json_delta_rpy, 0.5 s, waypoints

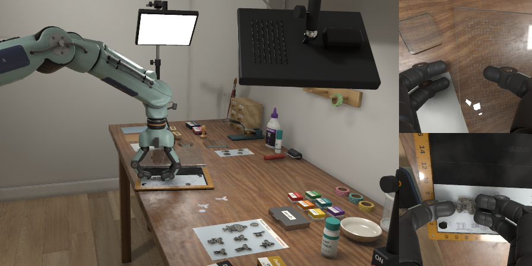R 674 131 12, 0 0 -100, 98 -20 0, 29, tips 0 -27 158, 15 24 161, -15 24 160. L 799 437 25, 29 -32 -90, -18 -94 27, 56, tips 0 40 165, 15 -38 166, -15 -38 166. Camera 404 -1085 529, 31 91 -28, 95 -32 3

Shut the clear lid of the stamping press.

{"right": {"position": {"x": -0.5, "y": 0.0, "z": 10.8}, "rotation": {"roll": 0.1, "pitch": 0.1, "yaw": 0.0}, "grip": 0.25, "thumb": {"thumb_x": 0.0, "thumb_y": -5.2, "thumb_z": 0.1}, "index": {"index_x": 0.0, "index_y": 7.1, "index_z": 0.1}, "middle": {"middle_x": 0.0, "middle_y": 6.2, "middle_z": 0.1}}, "left": {"position": {"x": -2.8, "y": -13.2, "z": -0.8}, "rotation": {"roll": -0.4, "pitch": -0.1, "yaw": 0.1}, "grip": 0.38, "thumb": {"thumb_x": 0.0, "thumb_y": 0.2, "thumb_z": 0.0}, "index": {"index_x": 0.0, "index_y": -0.1, "index_z": -0.1}, "middle": {"middle_x": 0.0, "middle_y": -2.7, "middle_z": 1.0}}}
